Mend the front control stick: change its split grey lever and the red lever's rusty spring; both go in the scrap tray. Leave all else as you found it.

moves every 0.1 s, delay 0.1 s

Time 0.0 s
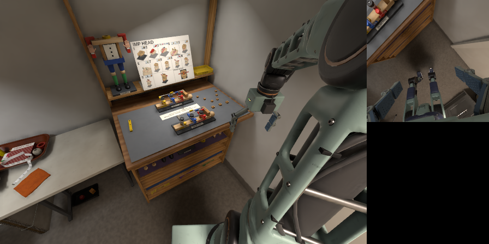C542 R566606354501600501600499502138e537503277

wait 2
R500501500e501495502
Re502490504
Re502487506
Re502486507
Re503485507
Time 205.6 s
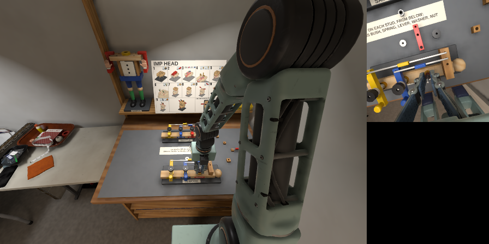C542 R516659337500600500600500503015e528510299

R500491500
R500482500
R500476500
R501472501
R505469505
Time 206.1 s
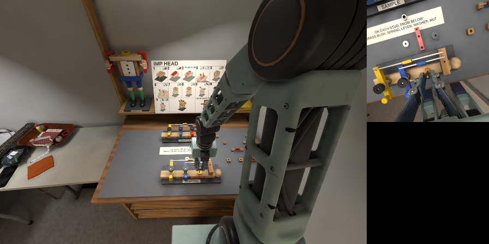C542 R517649338500600501600500503015e529506289

R512467511501500500500
R523471520502501500500
R533476528503501500500
R539483533504500500500
R541487535505500499500
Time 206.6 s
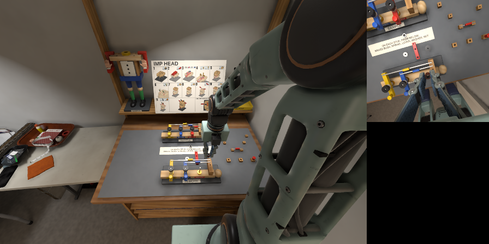C542 R530634349499600505600501502015e532504282

R541490535505501499500
R541491535505501500500
R541493535505500500500
R542494536505500499500
R541495537505501499500
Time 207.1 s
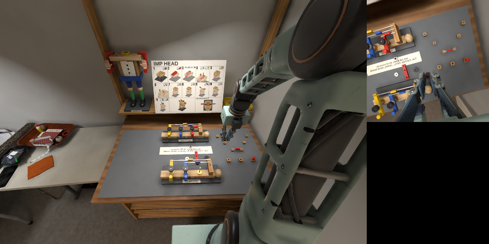C542 R553629369500599513600500502015e540507291

R539495537506501500500
R538495538506500500500
R536496540506500499500
R534496543506501499500
R531496544506501500500
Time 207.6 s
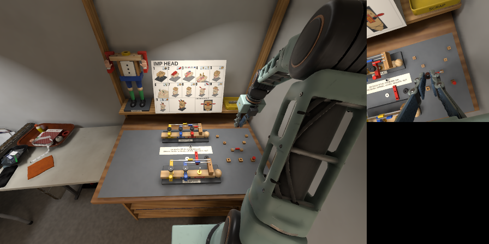C542 R574627390500597522600500501015e549514302

R529497546506500500500
R526498548506500500500
R522498550506501499500
R518498552506501499500
R512499551506500500500
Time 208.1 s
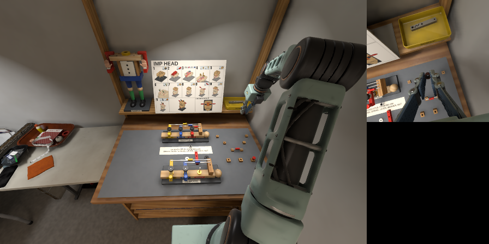C542 R588625416500595531600500500015e558528317

R508499549506500500500
R504500539
R500500526503501499500
R499500513
R499499503502500500500
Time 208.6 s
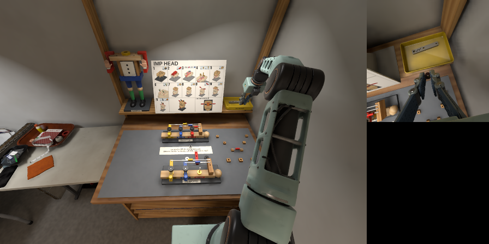C542 R590625434501593537600500499015e560541327

hold
R500500500
hold
R500500500
R500500501
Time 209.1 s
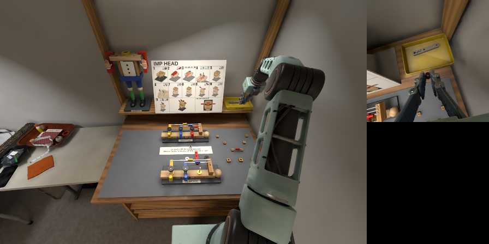C542 R590625434500593538600500499015e560541327

R500503506
R499507513
R499512519500501500500
R499516523
R499519520500501500500
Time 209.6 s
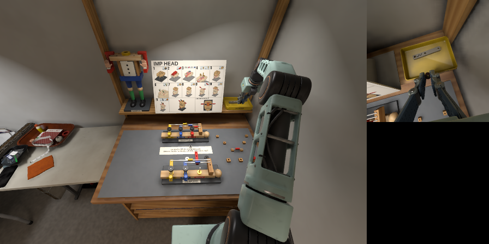C542 R590630442500593537600500499015e561551334

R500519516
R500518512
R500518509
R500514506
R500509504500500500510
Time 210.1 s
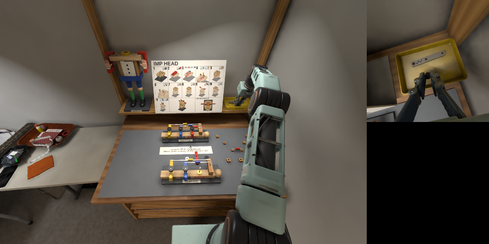C542 R590639447500593537600500498015e561564339

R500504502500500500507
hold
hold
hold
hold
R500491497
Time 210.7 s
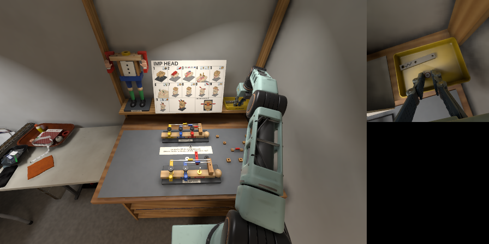C542 R590641448500593537600500498022e561566340

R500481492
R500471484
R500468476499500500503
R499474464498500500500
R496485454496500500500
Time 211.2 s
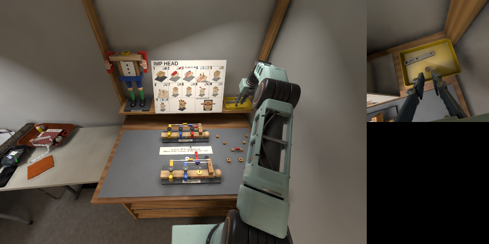C542 R590628440501593537600500498025e560545330

R490496450494500500500
R482503450493500500500e492464473
R472507455493500500500
R465509461493499500500
R459511466492499500500
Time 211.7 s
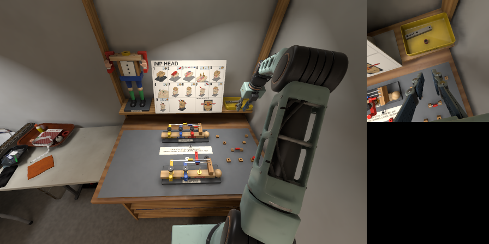C542 R580627414501596528600499498025e553526316

R457512470492499500500
R455513475493499501500
R452513478494499501500
R451514481494499500500
R452514484494499500500
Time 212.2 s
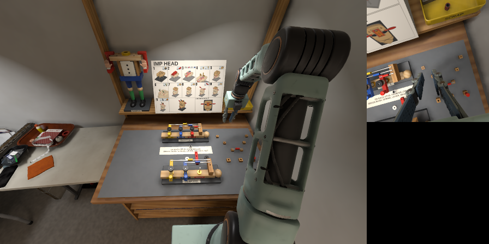C542 R555634400500599517600500500025e542520313

R452515485494499500500
R452515485495499500500
R452517485495499500500
R452519485495499501500
R453522486495500501500
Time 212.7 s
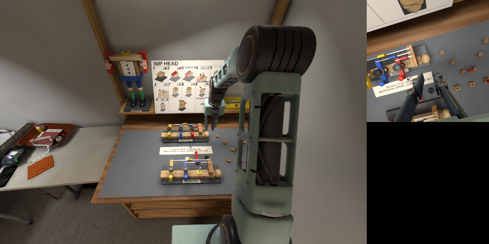C542 R529643392501600507600499502025e531521316

R456525487495500500500
R462530488496499500500
R470533491497499501500
R484529495
R494521499
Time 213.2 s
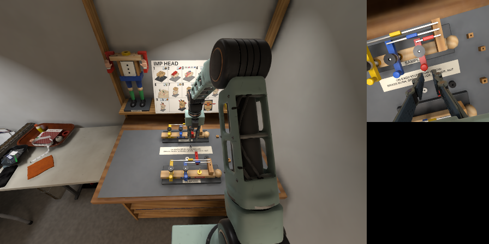C542 R509659385500600500600500502025e522529324

R499511499
hold
hold
hold
R500506501
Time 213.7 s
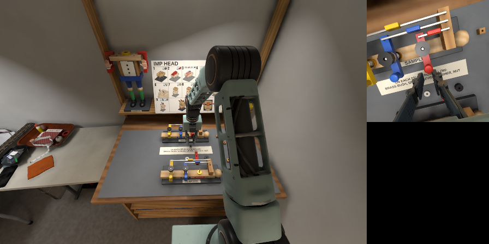C542 R508663385500600500600500503025e521530325

R500513501
R500517501
R500517501
R500515500
R500510500
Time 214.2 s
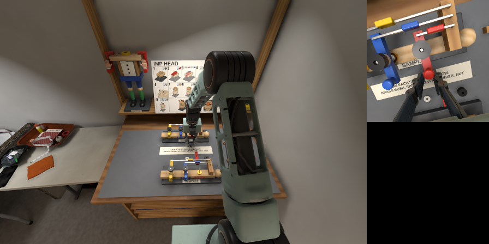C542 R508670385500600500600500503025e521535329

R500504500
hold
R500500500500500500475
R500500500
hold
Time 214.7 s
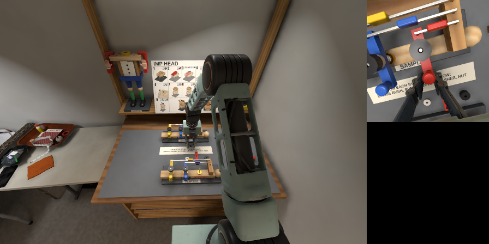C542 R508672385500600500600500503017e521535329

hold
hold
hold
R500498500
R500491500
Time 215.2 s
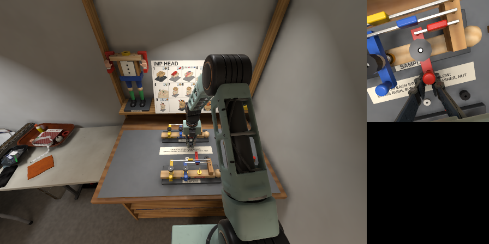C542 R508672385500600500600500503014e521535329

R500482500
R500470500
R500461500
R500457500
R500458498
